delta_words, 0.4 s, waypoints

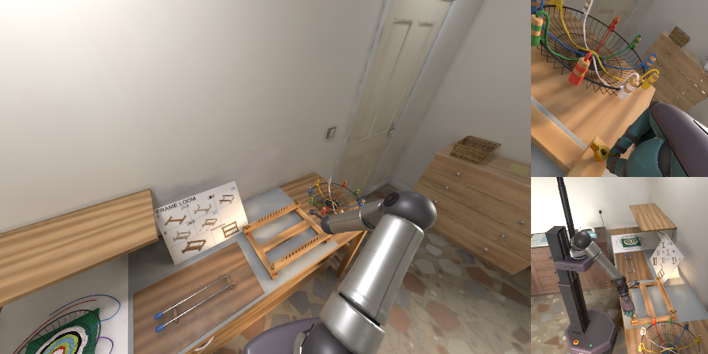R 351 801 577, 4 99 10, 74 -10 67, 0, tips 15 39 125, 16 52 126, 6 44 64, -10 42 57, -22 41 52. Base. Camera 888, 0 60 80, 100 0 0

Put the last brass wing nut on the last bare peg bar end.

R left 1 down 2 near 1t501508498i501493498m500500500r500500500l500500500 B500500500
